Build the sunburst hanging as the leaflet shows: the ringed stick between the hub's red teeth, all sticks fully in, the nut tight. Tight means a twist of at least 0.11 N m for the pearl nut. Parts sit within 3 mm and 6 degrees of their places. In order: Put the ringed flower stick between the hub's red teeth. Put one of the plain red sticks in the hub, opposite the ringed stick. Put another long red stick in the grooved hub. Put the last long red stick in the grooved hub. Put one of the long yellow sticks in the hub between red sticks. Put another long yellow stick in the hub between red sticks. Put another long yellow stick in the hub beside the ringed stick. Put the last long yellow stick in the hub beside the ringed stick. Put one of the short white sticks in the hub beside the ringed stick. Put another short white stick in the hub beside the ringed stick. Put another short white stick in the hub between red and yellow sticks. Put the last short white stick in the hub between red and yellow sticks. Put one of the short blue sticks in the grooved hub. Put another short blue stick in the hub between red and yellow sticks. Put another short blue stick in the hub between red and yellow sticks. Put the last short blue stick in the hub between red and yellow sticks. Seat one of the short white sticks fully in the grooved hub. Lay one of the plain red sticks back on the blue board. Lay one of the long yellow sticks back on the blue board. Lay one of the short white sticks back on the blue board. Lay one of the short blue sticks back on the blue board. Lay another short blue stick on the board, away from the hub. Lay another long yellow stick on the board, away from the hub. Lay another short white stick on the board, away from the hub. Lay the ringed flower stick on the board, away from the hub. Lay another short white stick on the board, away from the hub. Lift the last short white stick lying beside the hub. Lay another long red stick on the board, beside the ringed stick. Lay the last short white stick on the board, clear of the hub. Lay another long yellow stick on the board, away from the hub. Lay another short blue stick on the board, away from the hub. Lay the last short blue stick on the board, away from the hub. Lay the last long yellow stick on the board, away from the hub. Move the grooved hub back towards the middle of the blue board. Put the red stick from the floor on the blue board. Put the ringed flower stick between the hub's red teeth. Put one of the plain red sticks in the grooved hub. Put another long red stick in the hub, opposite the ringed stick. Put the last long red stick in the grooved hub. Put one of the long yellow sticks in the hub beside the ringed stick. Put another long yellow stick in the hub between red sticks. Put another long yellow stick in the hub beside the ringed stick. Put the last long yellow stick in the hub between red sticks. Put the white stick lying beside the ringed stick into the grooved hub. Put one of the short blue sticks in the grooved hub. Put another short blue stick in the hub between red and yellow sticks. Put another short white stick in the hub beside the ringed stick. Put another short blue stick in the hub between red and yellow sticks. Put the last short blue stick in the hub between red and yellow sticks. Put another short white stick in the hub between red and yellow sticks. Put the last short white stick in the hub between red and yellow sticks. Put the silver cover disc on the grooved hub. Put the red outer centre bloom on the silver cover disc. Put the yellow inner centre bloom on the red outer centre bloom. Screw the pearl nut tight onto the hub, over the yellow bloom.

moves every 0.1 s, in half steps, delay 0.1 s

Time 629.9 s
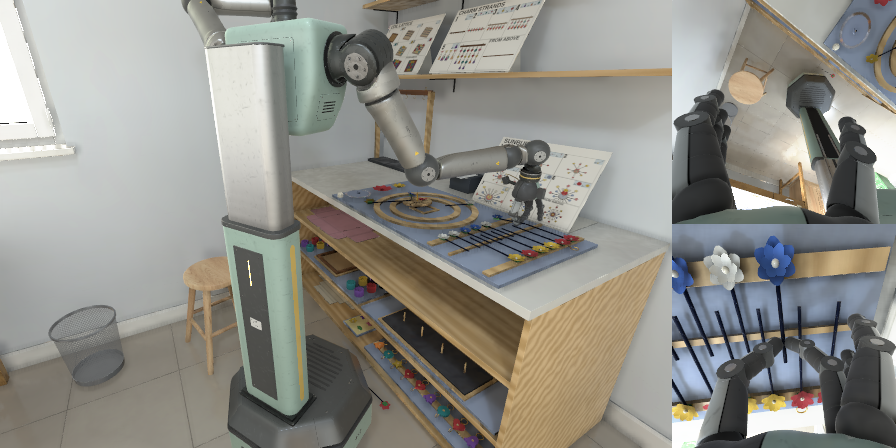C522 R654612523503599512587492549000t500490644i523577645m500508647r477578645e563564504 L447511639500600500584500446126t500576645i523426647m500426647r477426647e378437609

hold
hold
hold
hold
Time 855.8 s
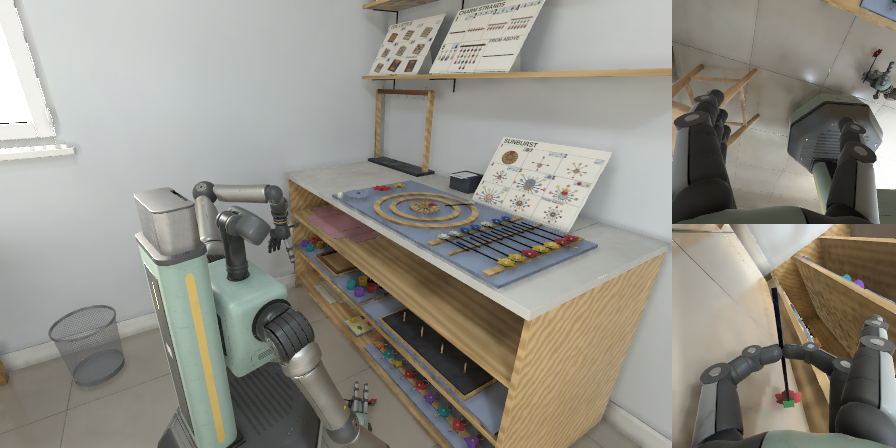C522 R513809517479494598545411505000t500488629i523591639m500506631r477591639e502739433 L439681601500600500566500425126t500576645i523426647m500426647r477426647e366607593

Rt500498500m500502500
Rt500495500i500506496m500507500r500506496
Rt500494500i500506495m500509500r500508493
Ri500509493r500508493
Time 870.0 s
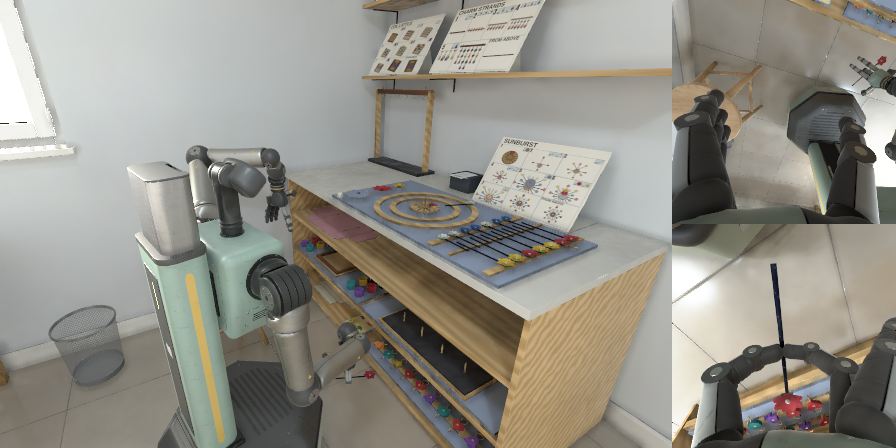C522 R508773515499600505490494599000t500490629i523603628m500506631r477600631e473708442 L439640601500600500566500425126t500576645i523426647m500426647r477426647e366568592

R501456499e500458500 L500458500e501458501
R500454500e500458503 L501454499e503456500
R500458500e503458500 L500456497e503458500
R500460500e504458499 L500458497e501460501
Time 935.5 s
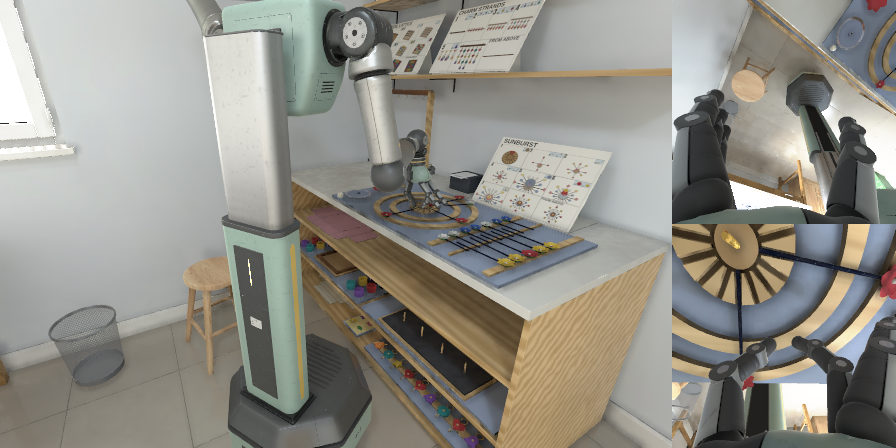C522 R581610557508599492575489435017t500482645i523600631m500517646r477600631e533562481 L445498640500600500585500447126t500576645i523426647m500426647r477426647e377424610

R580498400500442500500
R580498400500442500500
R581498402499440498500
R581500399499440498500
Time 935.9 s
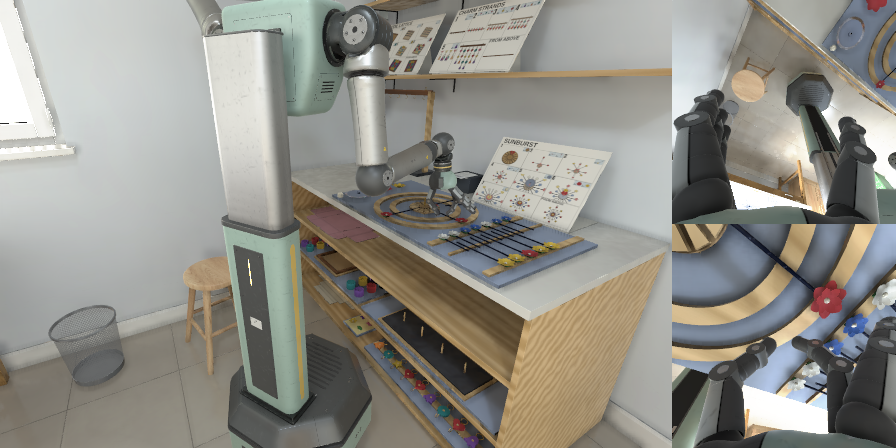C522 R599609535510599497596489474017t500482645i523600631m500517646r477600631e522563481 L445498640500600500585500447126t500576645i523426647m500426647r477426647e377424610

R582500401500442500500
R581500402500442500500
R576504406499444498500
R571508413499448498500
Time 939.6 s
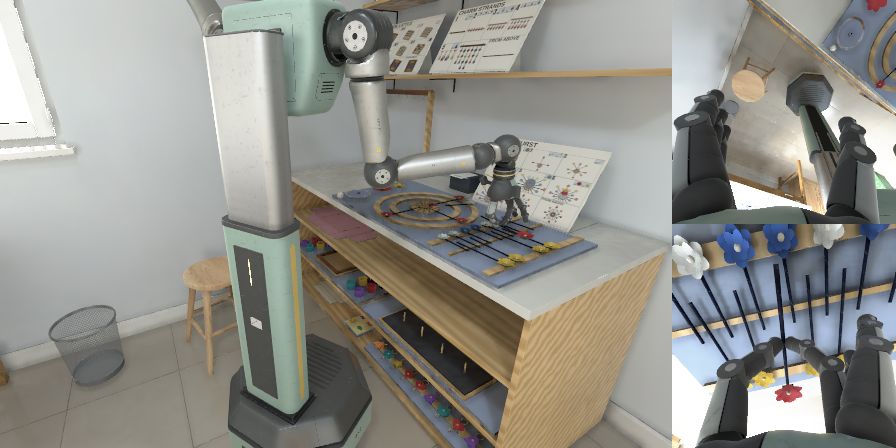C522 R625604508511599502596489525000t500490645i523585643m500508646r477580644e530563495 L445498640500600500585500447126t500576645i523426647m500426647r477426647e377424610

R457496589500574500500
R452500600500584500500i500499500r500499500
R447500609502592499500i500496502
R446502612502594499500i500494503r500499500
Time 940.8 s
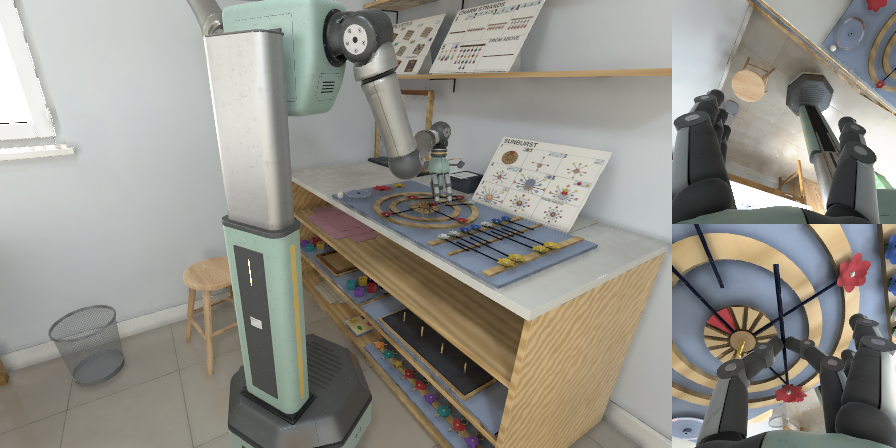C522 R593604576499599487487487402000t500490645i523579645m500508646r477578645e552556510 L445498640500600500585500447126t500576645i523426647m500426647r477426647e377424610

R447502605502590499500
R454510592500578500500
R461518578500568500500
R468516561502554499500
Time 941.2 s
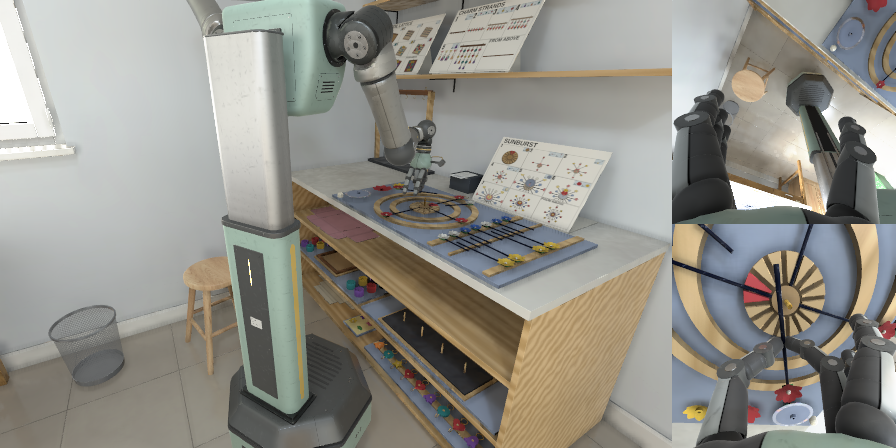C522 R582606598492599491430488429000t500490645i523579645m500508646r477578645e547550531 L445498640500600500585500447126t500576645i523426647m500426647r477426647e377424610

R476512546502540499500
R487524527502526499500e469472558
R495540512500514500500e466474553
R496532502e474484533
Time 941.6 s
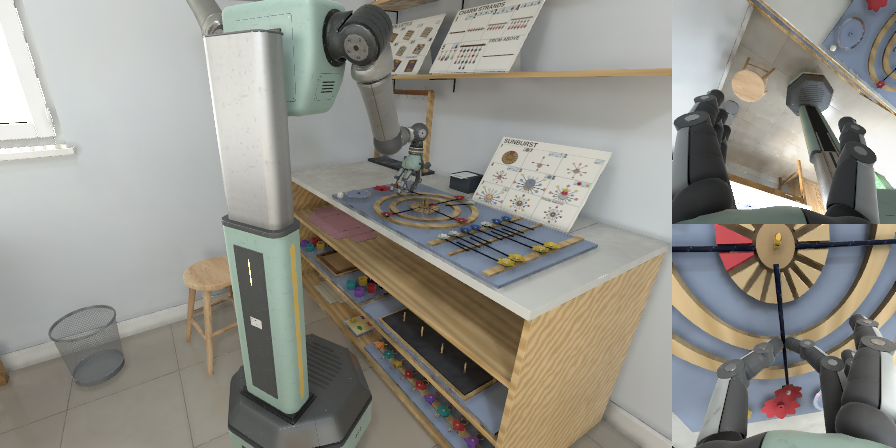C522 R578611607490599494413488451000t500490645i523579645m500508646r477578645e540545543 L445498640500600500585500447126t500576645i523426647m500426647r477426647e377424610

R496510497e490494512
Re498498505
hold
hold
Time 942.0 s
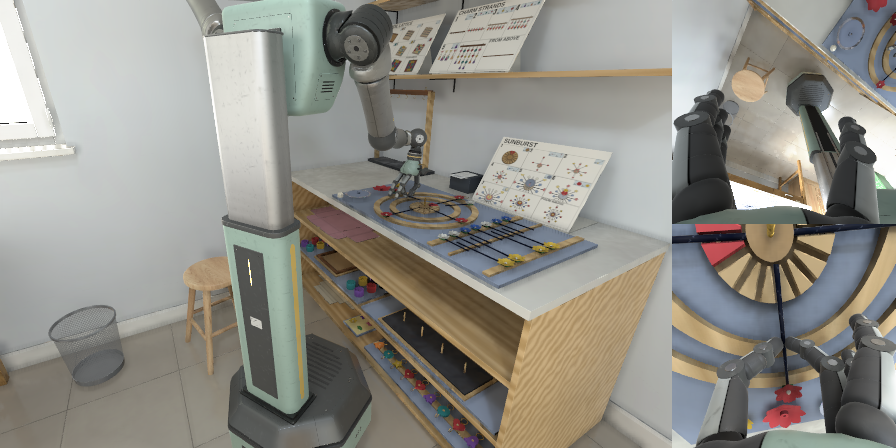C522 R577614608490599494413488452000t500490645i523579645m500508646r477578645e539545544 L445498640500600500585500447126t500576645i523426647m500426647r477426647e377424610

hold
hold
R501506497500498500500
R500514500
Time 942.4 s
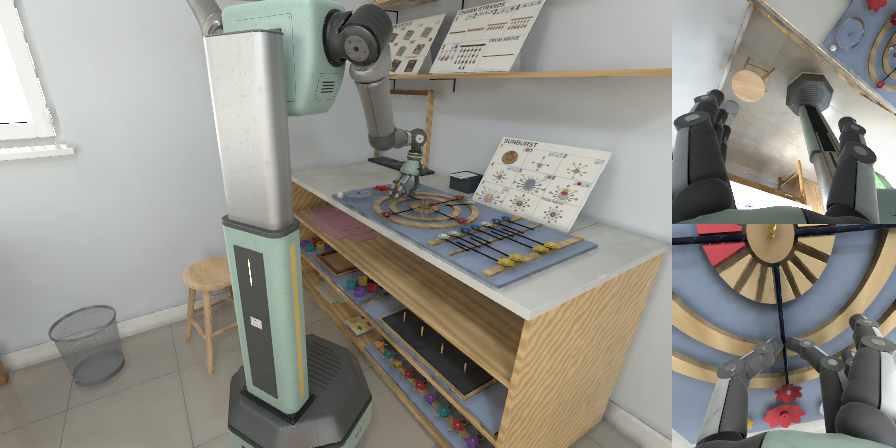C522 R577615608490599493413488451000t500490645i523579645m500508646r477578645e539544544 L445498640500600500585500447126t500576645i523426647m500426647r477426647e377424610

R499516498502498499500
R498514496
R500510496
R500506496500500500500
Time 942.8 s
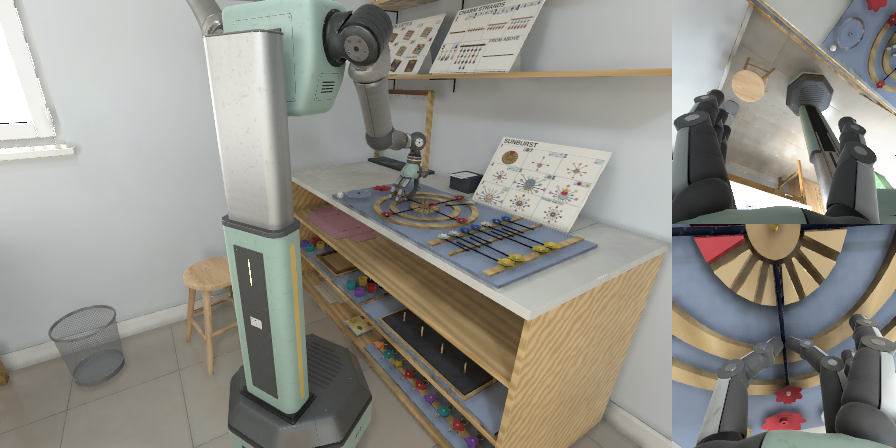C522 R577618608490599494414489451000t500490645i523579645m500508646r477578645e537544545 L445498640500600500585500447126t500576645i523426647m500426647r477426647e377424610

R502502495
R503500492
hold
hold
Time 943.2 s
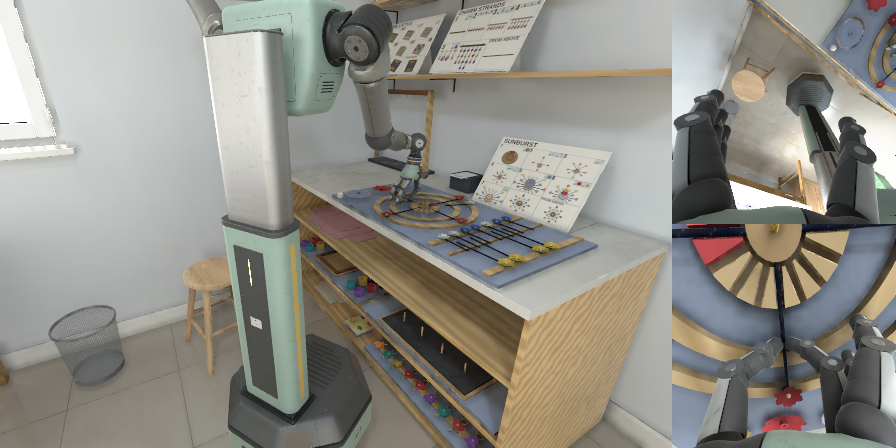C522 R578619607491599494414489451002t500489645i523579645m500509647r477578645e537545545 L445498640500600500585500447126t500576645i523426647m500426647r477426647e377424610

hold
Rt500503499m500495499
Rt500499500m500499500
Rm500501500
Rt500499500
Rt500499500m500501499
R501498497t500499500
Rt500494500i500502499m500505500r500502499
Rt500491500i500512493m500507500r500512493
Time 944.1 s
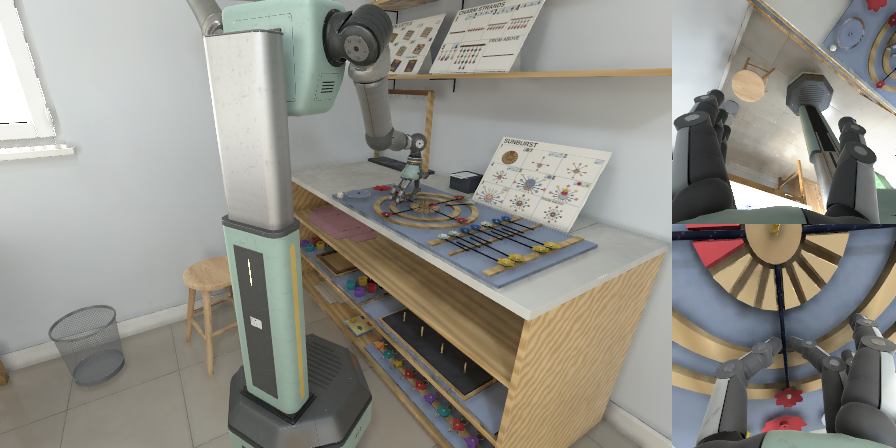C522 R578619607491599494414489451004t500488645i523579645m500510646r477578645e537545544 L445498640500600500585500447126t500576645i523426647m500426647r477426647e377424610

Rt500491500i500514492m500506500r500516491
Rt500492500i500514492r500516490
Rt500494500i500512492r500514490
Ri500510492r500509493
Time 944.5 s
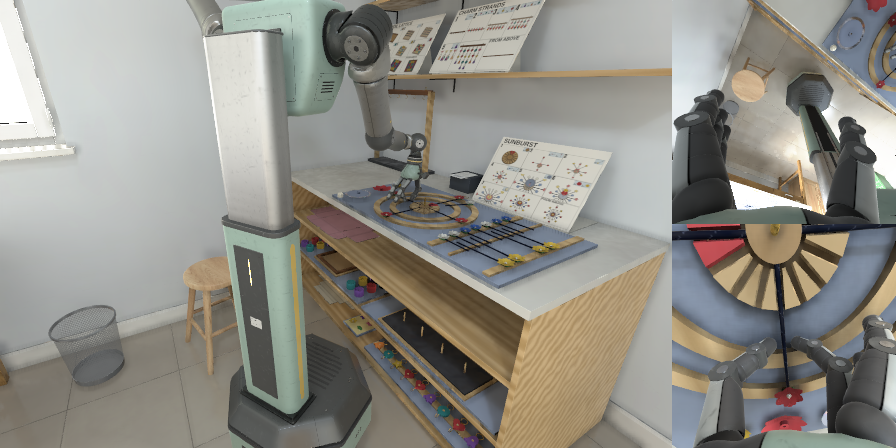C522 R578619607491599494414489451018t500480644i523594636m500516646r477594636e537545544 L445498640500600500585500447126t500576645i523426647m500426647r477426647e377424610

R501492497i500507494r500507495
R501478497t500498501
R503464496500498500500t500502501
R505452493500496500500t500504500
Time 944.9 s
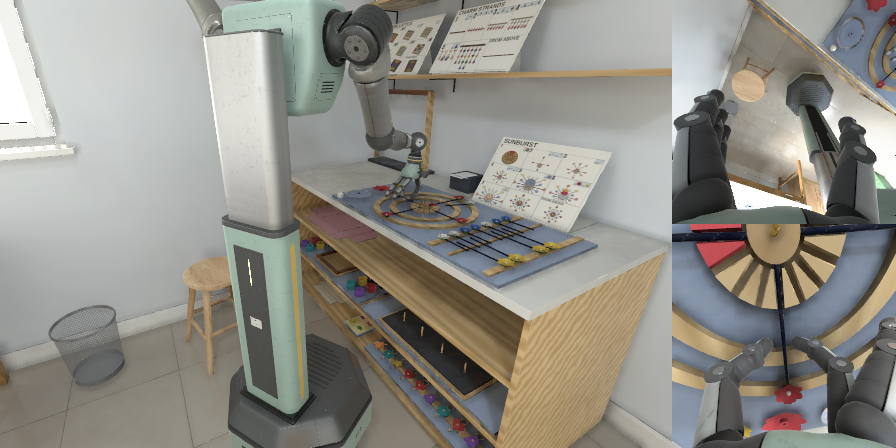C522 R578616607491599494414489450022t500477645i523602630m500517646r477602629e539545543 L445498640500600500585500447126t500576645i523426647m500426647r477426647e377424610

R513450485500488500500t500504500i500501499
R520454472501478502500
R530466458501464502500
R539482445499452503500t500501500
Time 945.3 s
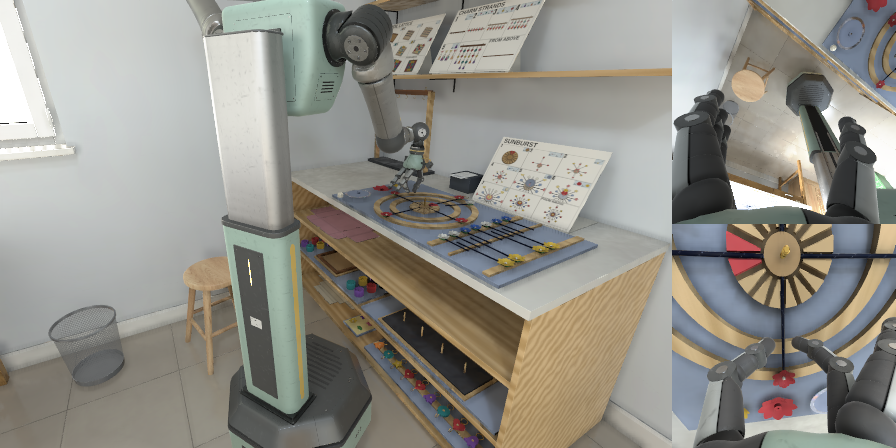C522 R581606603492599493421489440018t500481645i523602629m500517646r477602629e549547535 L445498640500600500585500447126t500576645i523426647m500426647r477426647e377424610

R550492430499438503500
R562496418501426502500
R569498410501418502500
R572498403500412500500
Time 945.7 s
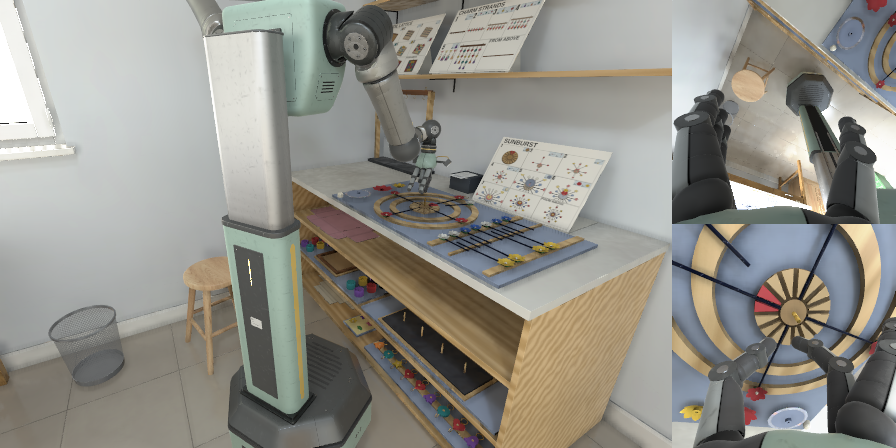C522 R593604588496599489460488409017t500482645i523603629m500517646r477602629e555552519 L445498640500600500585500447126t500576645i523426647m500426647r477426647e377424610

R573498401500410500500
R572498402501412502500
R573500401500410500500
R573500401500410500500
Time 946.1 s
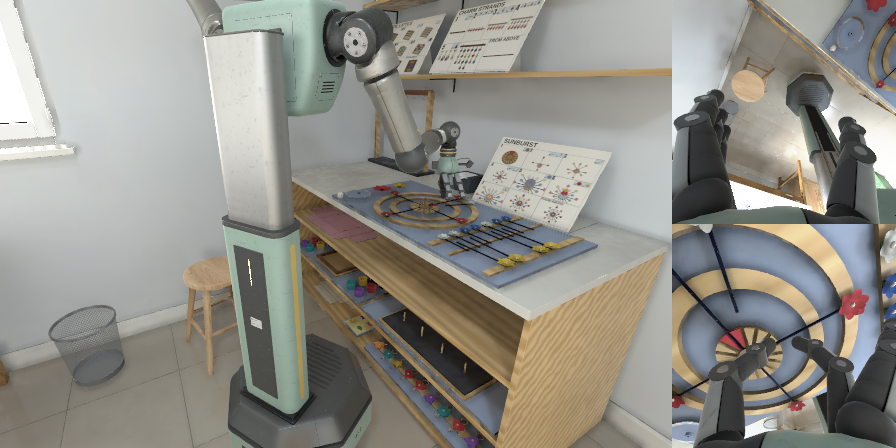C522 R609604566503599489526488404017t500482645i523603629m500517646r477602629e555556503 L445498640500600500585500447126t500576645i523426647m500426647r477426647e377424610

R573498401500410500500
R573498401500410500500
R571498404500410500500
R572498402500410500500
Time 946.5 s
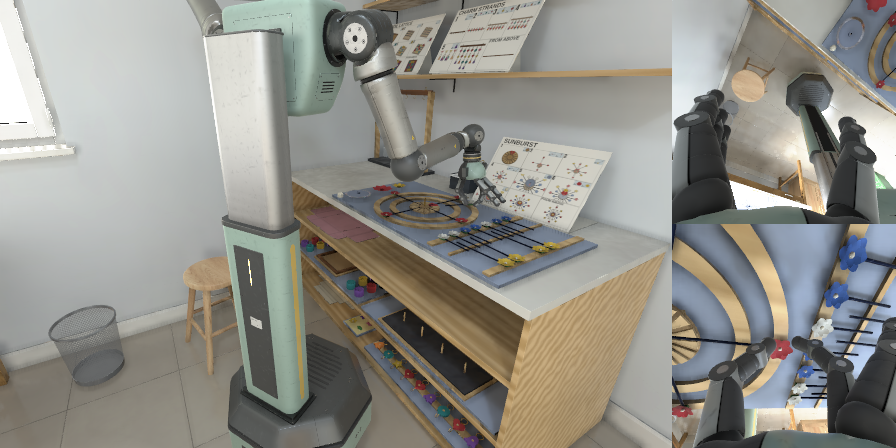C522 R628604543510599494586489450017t500482645i523603629m500517646r477602629e549559495 L445498640500600500585500447126t500576645i523426647m500426647r477426647e377424610

R572498402500410500500
R569500405500414500500
R564506412500420500500
R557514422500430500500
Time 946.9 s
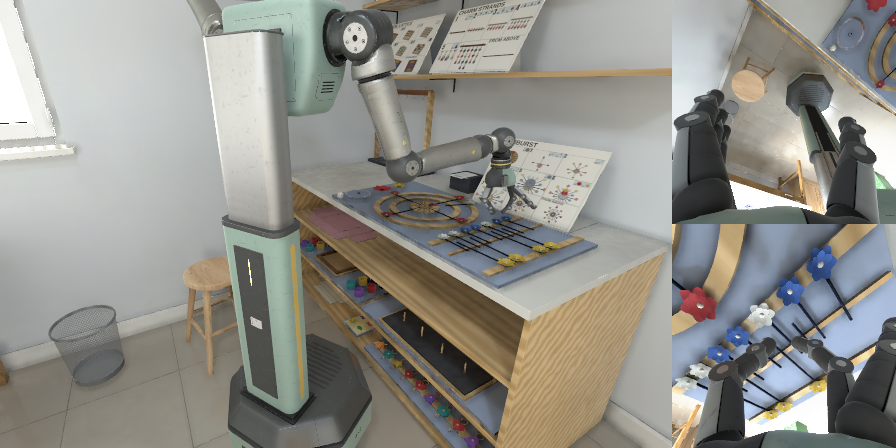C522 R641604525511599500599489505017t500482645i523603629m500517646r477602629e550558498 L445498640500600500585500447126t500576645i523426647m500426647r477426647e377424610

R547524437500444500500
R534532452499456498500
R523532466501468497500
R514522479501482497500
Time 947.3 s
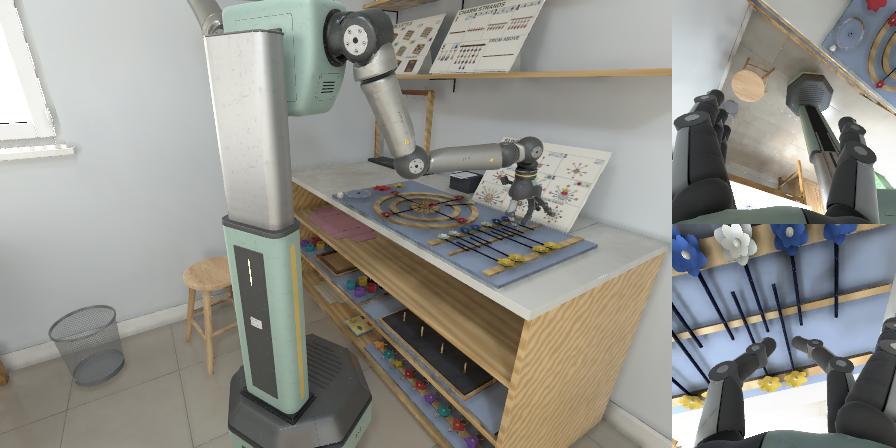C522 R651612512510599505588489546017t500482645i523603629m500517646r477602629e555556498 L445498640500600500585500447126t500576645i523426647m500426647r477426647e377424610

R506512490500492500500
R500504496
hold
R497498499
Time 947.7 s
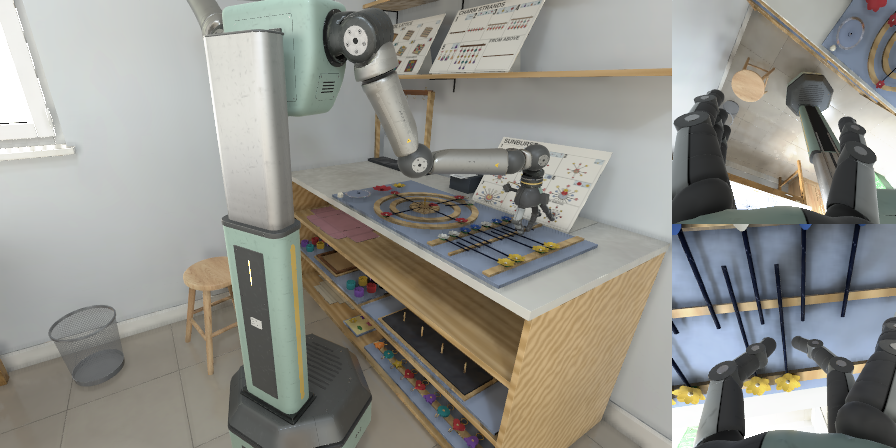C522 R652613510510599505586489549017t500482645i523603629m500517646r477602629e556556498 L445498640500600500585500447126t500576645i523426647m500426647r477426647e377424610

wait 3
R497498499
hold
hold
R500512500t500501500m500499500
R501526502t500505500m500496500
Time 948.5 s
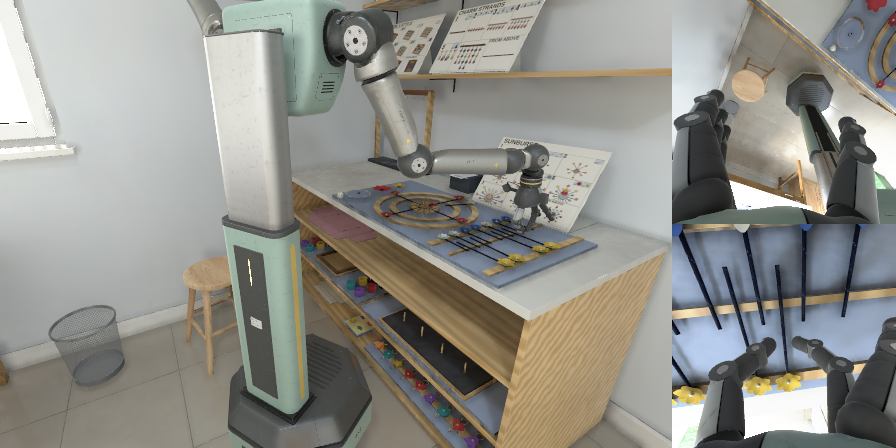C522 R652615511510599505587489549017t500482645i523603629m500517646r477602629e556556498 L445498640500600500585500447126t500576645i523426647m500426647r477426647e377424610

R500526500
R499520498m500496500
R499510498t500505500m500495500
Rt500504500
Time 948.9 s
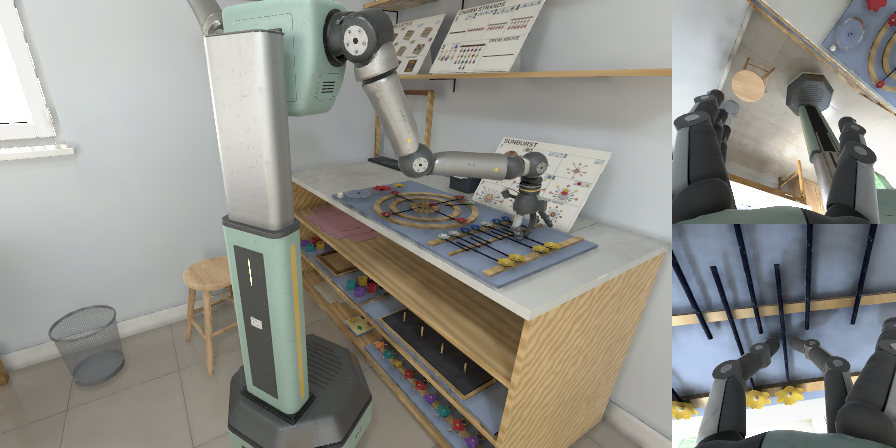C522 R652619511510599505587489549008t500487645i523603629m500512646r477602629e557555498 L445498640500600500585500447126t500576645i523426647m500426647r477426647e377424610

Rt500504500m500495500
Rt500504500m500495500
Rt500499500m500499500
Rt500502499i500498501m500495498r500499501
Rt500506497i500494505m500490495r500496504
Ri500494505m500491495r500494505
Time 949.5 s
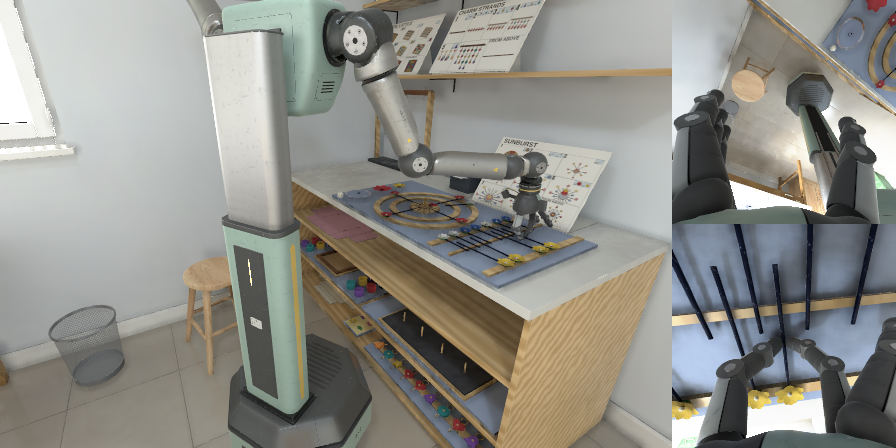C522 R652619511510599505587489549002t500489645i523601630m500509647r477602630e557555498 L445498640500600500585500447126t500576645i523426647m500426647r477426647e377424610

Ri500494505m500491496r500493506
Rt500506498i500494505r500494505
R497498499i500493505r500494505
R498490501i500493504r500494505
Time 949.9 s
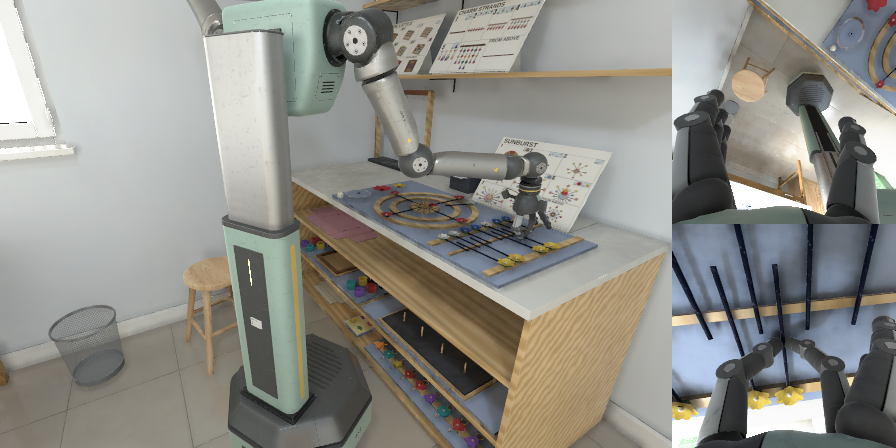C522 R652619511510599505587489549000t500490644i523594636m500508646r477595636e557556498 L445498640500600500585500447126t500576645i523426647m500426647r477426647e377424610

R500478500i500493504
R500466500i500493504r500497502
R496460502499498498500i500493504
R490460512500490500500
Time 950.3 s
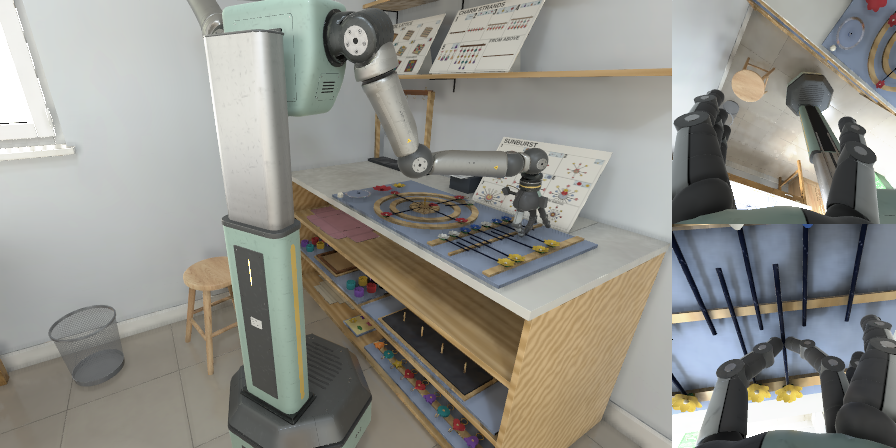C522 R652613511510599505586489549000t500490644i523585641m500508646r477588641e556556498 L445498640500600500585500447126t500576645i523426647m500426647r477426647e377424610

R484462526500480500500i500493503r500501499
R476472546500470500500
R463484561501458502500
R453492580501444502500
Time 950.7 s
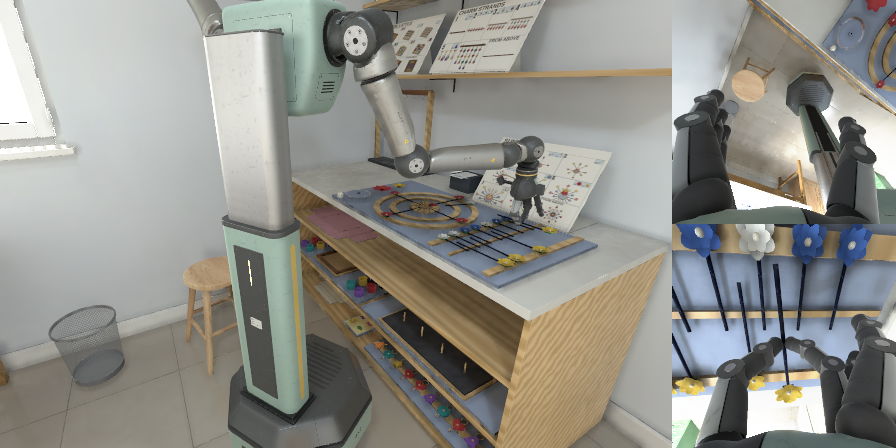C522 R648607519509599506576489564000t500490644i523579644m500508646r477585642e553557502 L445498640500600500585500447126t500576645i523426647m500426647r477426647e377424610

R446496594500434500500
R442500603501430502500
R439500606501426502500
R438500609501424502500
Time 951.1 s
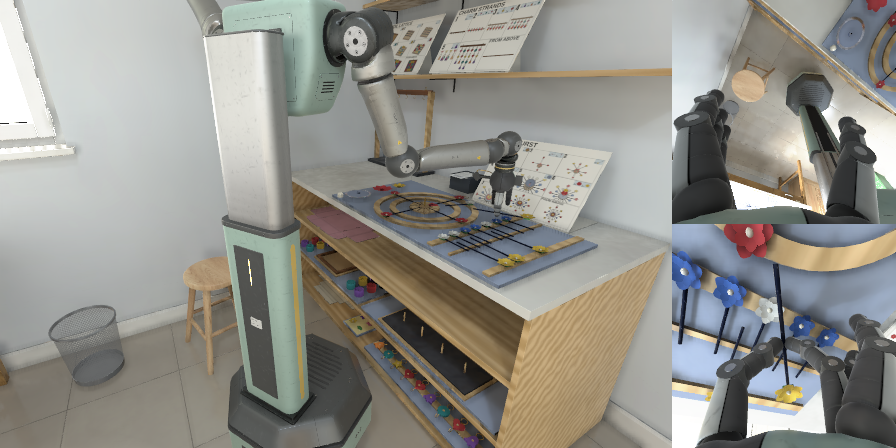C522 R636607540505599510536489593000t500490644i523578644m500508646r477584643e547558510 L445498640500600500585500447126t500576645i523426647m500426647r477426647e377424610

R438500609501424502500
R436500610501424502500
R437500607501426502500
R438500609503426501500
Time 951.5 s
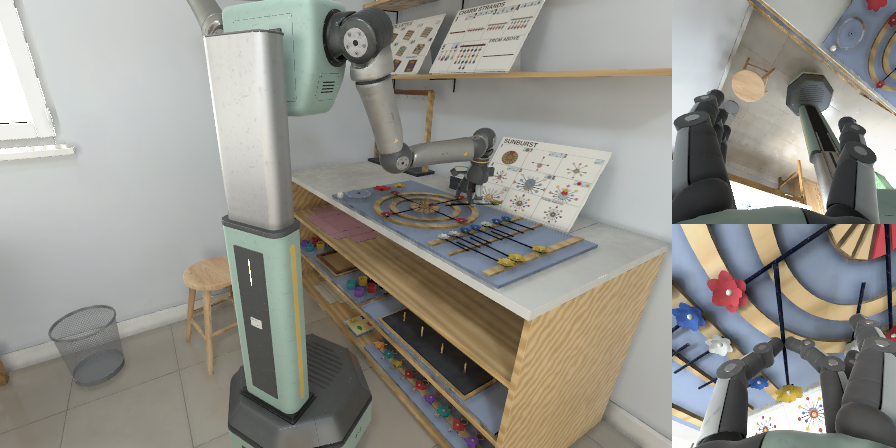C522 R622607564498600510479490597000t500490644i523578644m500508646r477584643e545556519 L445498640500600500585500447126t500576645i523426647m500426647r477426647e377424610

R438498609503424501500
R438498609501424502500
R440498608501426502500
R445500597501434502500
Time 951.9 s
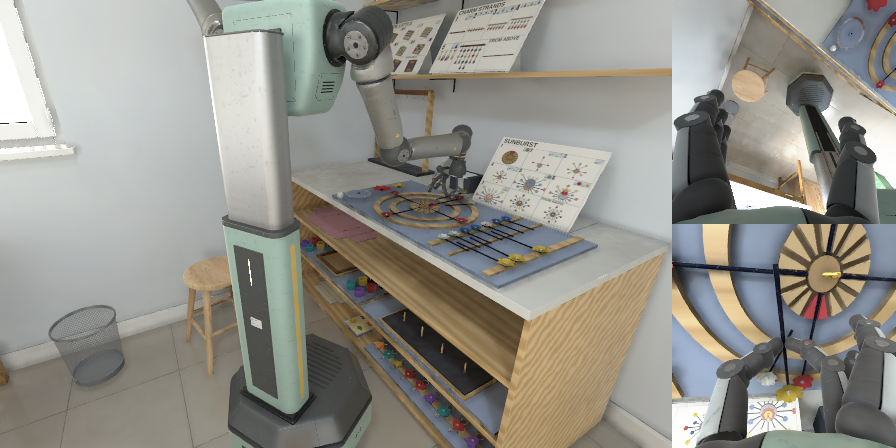C522 R609607589493600507429490570000t500490644i523578644m500508646r477584643e548551529 L445498640500600500585500447126t500576645i523426647m500426647r477426647e377424610

R453502584501442502500
R462516566503452501500
R469532549503464501500
R480530528501478502500
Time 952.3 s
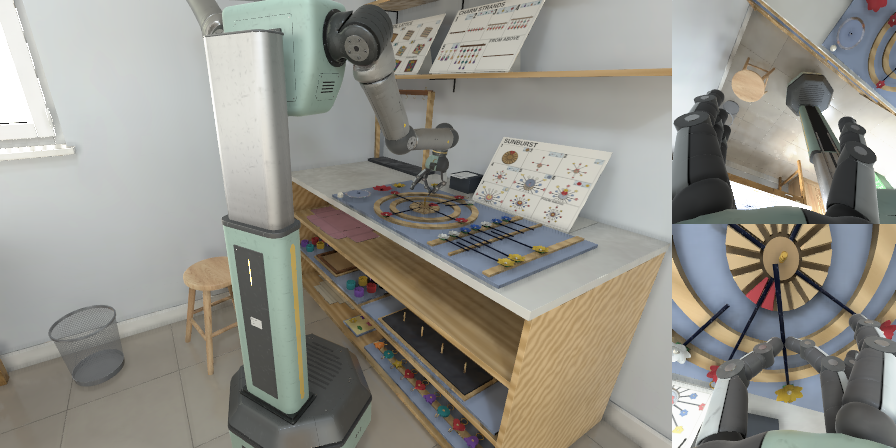C522 R599610606490599503407490535000t500490644i523578644m500508646r477584643e554544536 L445498640500600500585500447126t500576645i523426647m500426647r477426647e377424610

R493516513501488502500
R497504504
hold
hold
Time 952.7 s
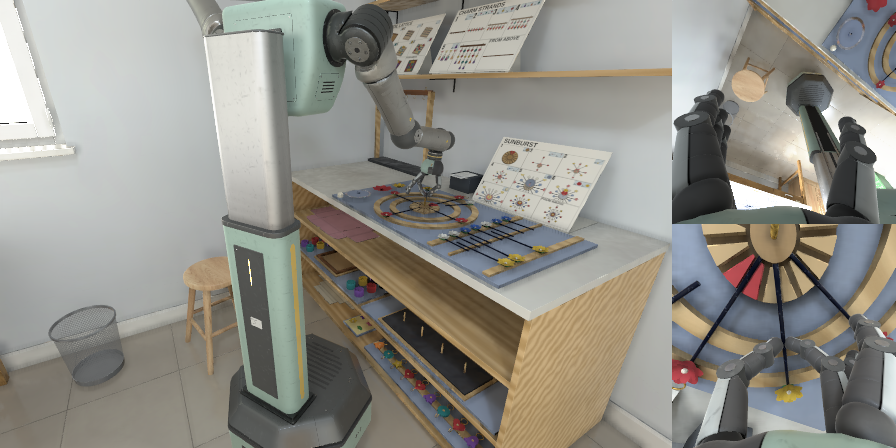C522 R597614610489599502404489527000t500490644i523578644m500508646r477584643e556542537 L445498640500600500585500447126t500576645i523426647m500426647r477426647e377424610

R499498498502500499500
hold
hold
hold
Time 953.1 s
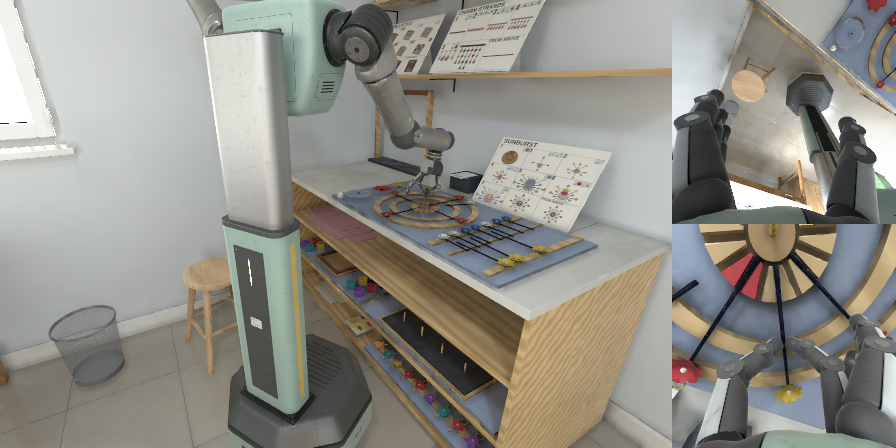C522 R597614610490599503404489527000t500490644i523578644m500508646r477584643e556542537 L445498640500600500585500447126t500576645i523426647m500426647r477426647e377424610

hold
R500498496
hold
R500498496
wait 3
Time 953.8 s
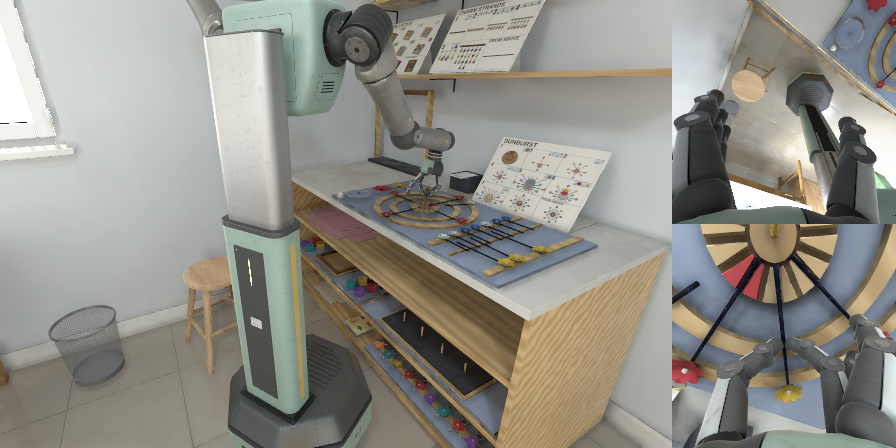C522 R597614609490599503404489527000t500490644i523578644m500508646r477584643e556542537 L445498640500600500585500447126t500576645i523426647m500426647r477426647e377424610

R497508499
R498516501
R500516500
R501514497
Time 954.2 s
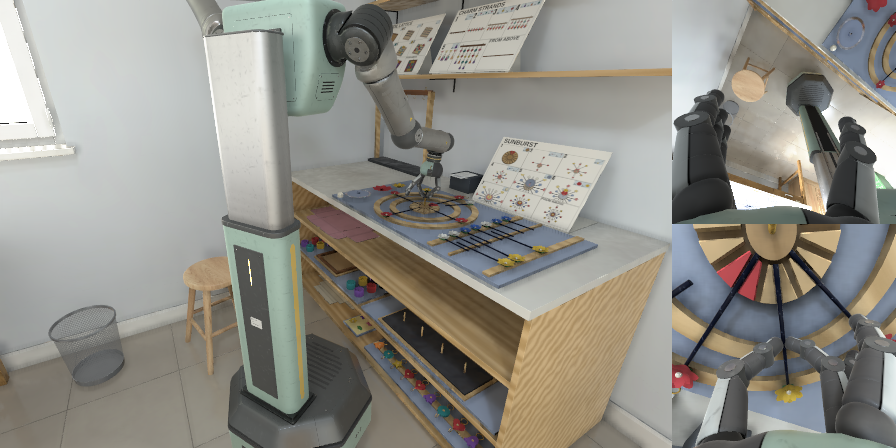C522 R597617610489599502404489527000t500490644i523578644m500508646r477584643e557542537 L445498640500600500585500447126t500576645i523426647m500426647r477426647e377424610

R500510496
R499506494
R497502495
R496498493
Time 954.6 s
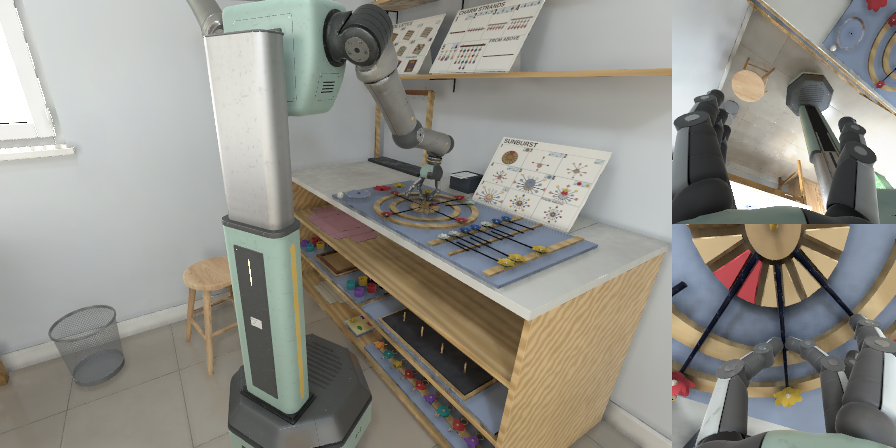C522 R597619609490599503404489527000t500490644i523578644m500508646r477584643e557542536 L445498640500600500585500447126t500576645i523426647m500426647r477426647e377424610

hold
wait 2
Rt500503499m500496499r500502499
Rt500499500m500499500r500501500
Rm500501500
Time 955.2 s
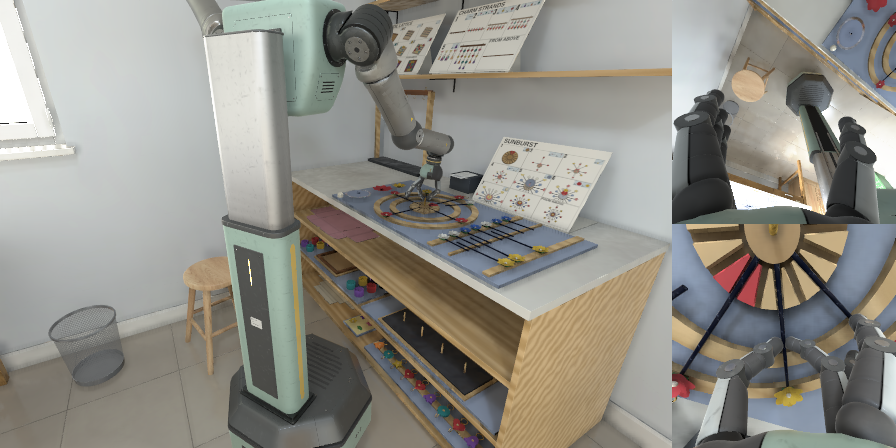C522 R597618609490599503404489527001t500490644i523578644m500509647r477585643e557542536 L445498640500600500585500447126t500576645i523426647m500426647r477426647e377424610

Rt500499500
Rt500499500m500501500r500499500
Rt500498500i500502499m500502500r500501500
Rt500494500i500506497m500506500r500503498
Rt500494500i500512494m500506500r500511493
Ri500517490r500511492
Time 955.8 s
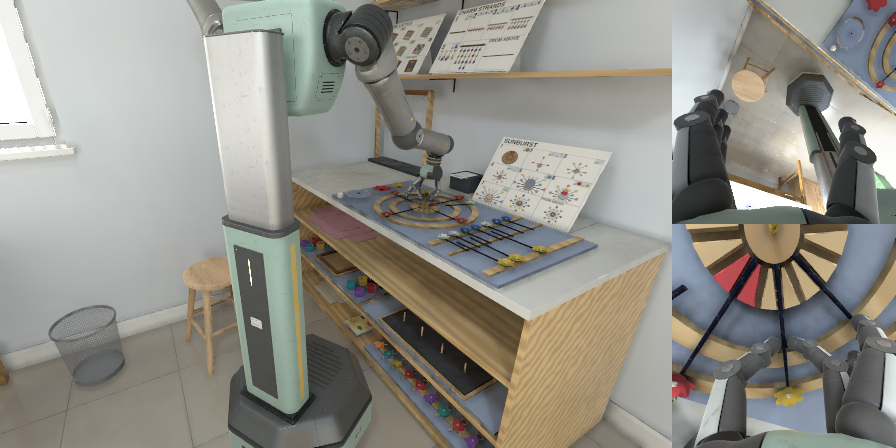C522 R597619609490599503404489527011t500485645i523584642m500514647r477587641e557542536 L445498640500600500585500447126t500576645i523426647m500426647r477426647e377424610

Rr500510493
Ri500510493r500505496
Ri500507495m500501500r500505496
R501494497i500506496
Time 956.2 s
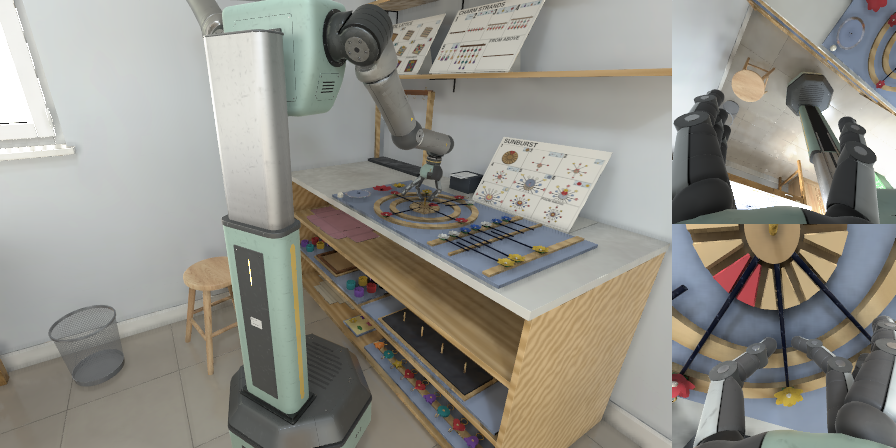C522 R597619609490599503404489527016t500482645i523598633m500516647r477596635e557542536 L445498640500600500585500447126t500576645i523426647m500426647r477426647e377424610

R501486497i500504497r500504497
R500476496500502500500r500504497
R501468493500504500500r500504497
R504466482500510500500r500504496
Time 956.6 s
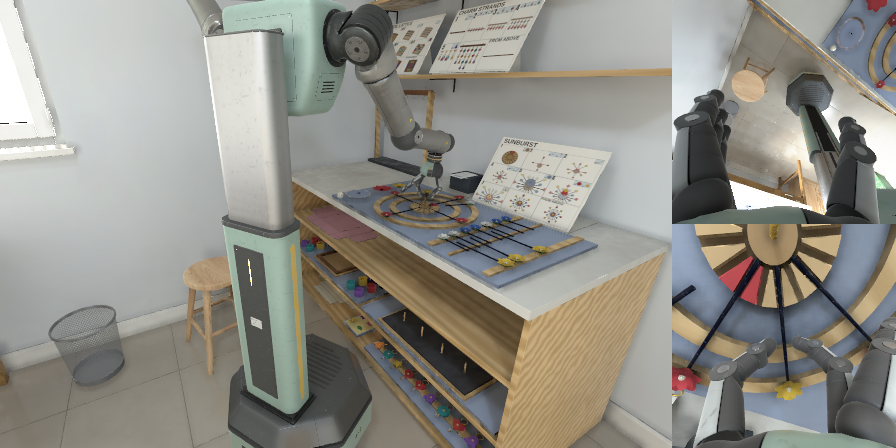C522 R597614608490599503405489529017t500482645i523602630m500517647r477599632e555543536 L445498640500600500585500447126t500576645i523426647m500426647r477426647e377424610

R511470468500520500500
R521480447500532500500
R530486429500544500500
R534494411498554501500
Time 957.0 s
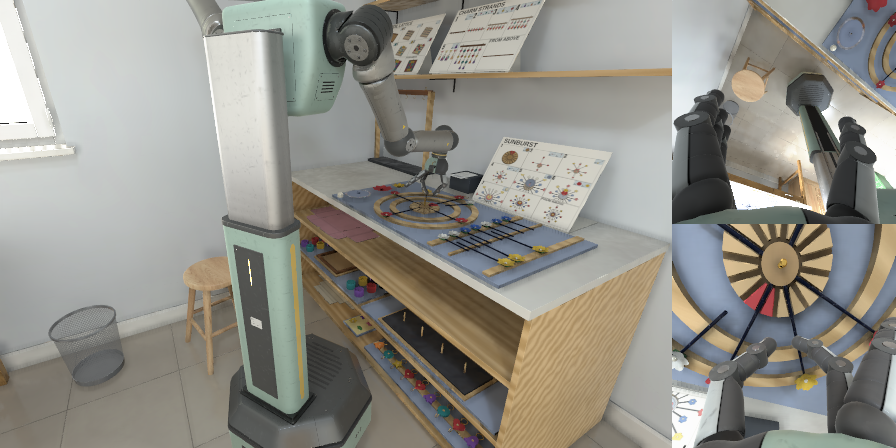C522 R601609598491599506414489550017t500482645i523602630m500517647r477602629e549549531 L445498640500600500585500447126t500576645i523426647m500426647r477426647e377424610

R540498397498564501500
R546498390499570498500
R547498385499572498500
R546498386499572498500
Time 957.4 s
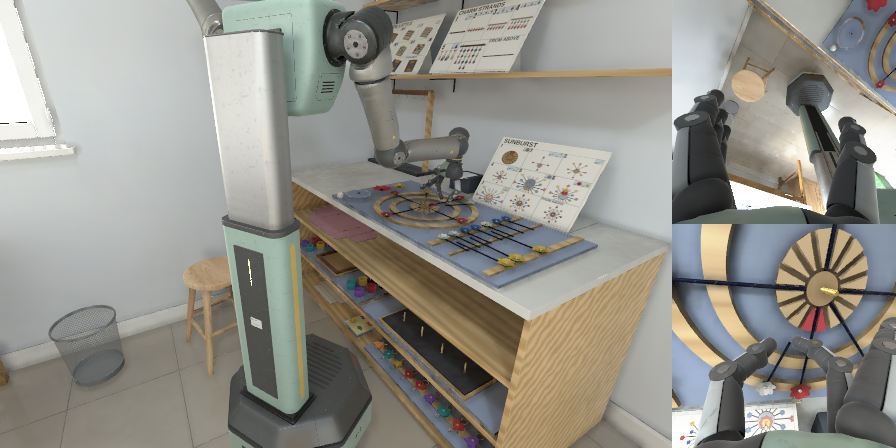C522 R611609575495599510450489586017t500482645i523602630m500517647r477602629e541556522 L445498640500600500585500447126t500576645i523426647m500426647r477426647e377424610

R547498385499574498500
R548498386499572498500
R547498387498572501500
R546498386498572501500
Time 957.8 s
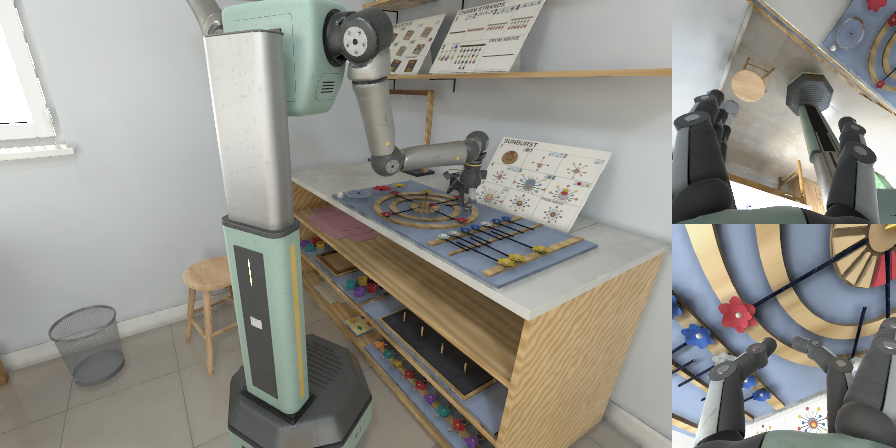C522 R622609550500599511503489599017t500482645i523602630m500517647r477602629e539559514 L445498640500600500585500447126t500576645i523426647m500426647r477426647e377424610

R547498385499572498500
R546498386499572498500
R547498387499572498500
R543502394497568499500
